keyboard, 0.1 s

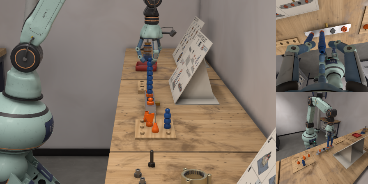R 53 355 1892, -2 100 0, -65 -1 -76, 42, tips 0 -29 147, 25 14 146, -25 14 147. Base. Camera 1410, 0 25 97, 100 0 0

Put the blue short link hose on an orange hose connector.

> d1 r13 s3 x1
